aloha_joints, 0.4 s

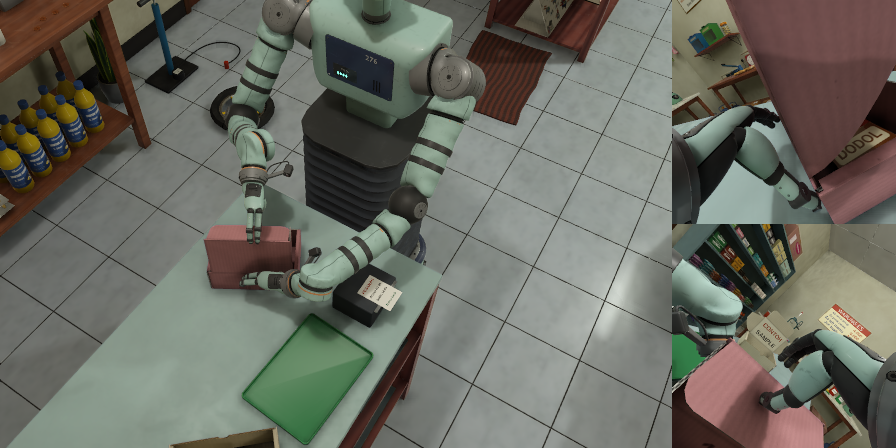R joints 36 14 -29 109 29 -69 39, 538 7 1024, 47 28 -84, 73 42 54, 47, tips 12 5 104, 17 65 105, 3 66 106. L joints 49 12 -18 49 97 -82 -20, 549 31 853, -27 -34 -90, -53 83 -15, 81, tips 13 20 98, 18 -98 99, 3 -98 100. Torso joints 298. Base. Camera 1151 578 2180, -51 -30 -80, -53 85 2
[0.861, 0.209, -0.310, 0.856, 1.695, -1.424, -0.343, 1.00, 0.013, 0.020, 0.098, 0.018, -0.098, 0.099, 0.003, -0.098, 0.100, 0.622, 0.241, -0.499, 1.902, 0.510, -1.200, 0.687, 0.59, 0.012, 0.005, 0.104, 0.017, 0.065, 0.105, 0.003, 0.066, 0.106, 0.298, 0.000, 0.000, 0.000]

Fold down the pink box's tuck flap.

[0.861, 0.209, -0.311, 0.857, 1.695, -1.425, -0.343, 1.00, 0.013, 0.020, 0.098, 0.018, -0.097, 0.099, 0.003, -0.099, 0.100, 0.716, 0.217, -0.471, 1.840, 0.702, -1.462, 0.741, 0.64, 0.013, 0.004, 0.104, 0.017, 0.067, 0.105, 0.003, 0.068, 0.106, 0.298, 0.000, 0.000, 0.000]
